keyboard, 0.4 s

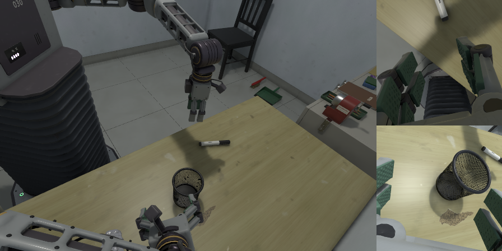R 6 544 224, -6 64 77, 95 -21 25, 112. L 77 512 580, -1 100 1, 7 1 -100, 56. Camera 681, 7 71 70, 100 -10 0

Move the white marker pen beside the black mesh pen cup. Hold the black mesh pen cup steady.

R> d33 f57 w21 i12 e16 j8 L> d27 f82 s18 q3
